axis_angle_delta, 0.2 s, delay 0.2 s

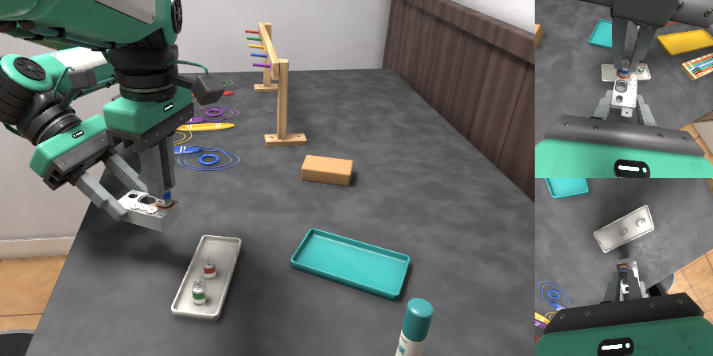R 493 -123 128, 0 -1 -100, -55 -83 1, 14. L 446 -101 89, 64 -43 -63, -56 -83 0, 41. Camera 539 -632 432, 15 84 -52, 98 -18 1

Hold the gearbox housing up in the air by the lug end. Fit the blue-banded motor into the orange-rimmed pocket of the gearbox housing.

right position: 0.0 0.0 -0.5; rotation: 0.46 -0.89 -0.01 0.1; gripper: 0.0
left position: 0.0 0.0 0.0; gripper: 3.2
